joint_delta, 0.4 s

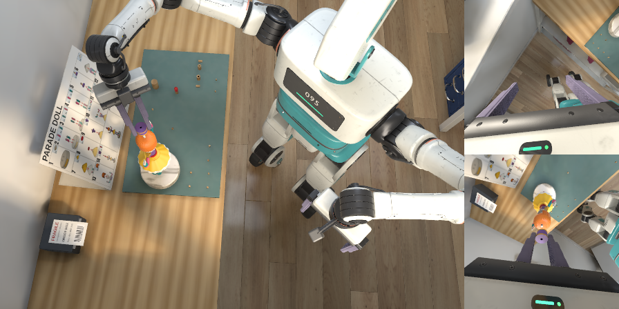R joints 117 53 -97 77 -60 92 135, 525 -275 403, 11 38 -92, -96 29 0, 32. L joints -18 133 42 113 -47 88 -135, 357 258 403, 0 0 -100, 0 -100 0, 128. Torso joints 390. Base. Camera 663 206 1436, -24 -23 -94, -73 69 2

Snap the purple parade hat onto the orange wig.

R494501499504495489500468 B500500500
